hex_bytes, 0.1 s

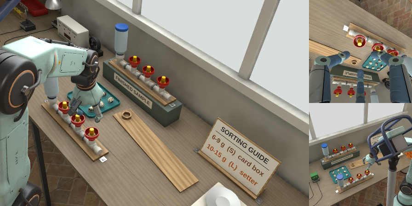R -127 739 800, 6 97 24, -62 -15 77, 58, tips 0 -37 146, 32 18 146, -31 18 146. Base. Camera 927, 8 64 76, 99 -12 0

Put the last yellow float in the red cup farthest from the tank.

7F58047DC7AA79D80C956800800800800800800800800800800800800
